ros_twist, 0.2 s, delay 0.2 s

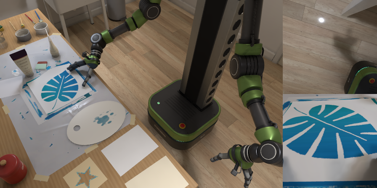R 667 -271 21, 91 2 -42, 5 -100 6, 126, tips 0 -75 146, 12 74 147, -12 74 147. L 431 590 27, 9 2 -100, 21 -98 0, 126, tips 0 75 145, 12 -74 147, -12 -74 147. Camera 912 640 918, -38 -51 -77, -79 61 -1

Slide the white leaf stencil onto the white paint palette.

right_twist: {linear: {x: 0.001, y: -0.001, z: -0.007}, angular: {x: 0.00, y: 0.00, z: 0.00}}
right_gripper: {position: 0.126}
right_thumb: {thumb_x: 0.000, thumb_y: 0.000, thumb_z: 0.000}
right_index: {index_x: 0.000, index_y: 0.000, index_z: 0.000}
right_middle: {middle_x: 0.000, middle_y: 0.000, middle_z: 0.000}
left_twist: {linear: {x: 0.000, y: 0.000, z: 0.000}, angular: {x: 0.00, y: 0.00, z: 0.00}}
left_gripper: {position: 0.126}
left_thumb: {thumb_x: 0.000, thumb_y: 0.000, thumb_z: 0.000}
left_index: {index_x: 0.000, index_y: 0.000, index_z: 0.000}
left_middle: {middle_x: 0.000, middle_y: 0.000, middle_z: 0.000}
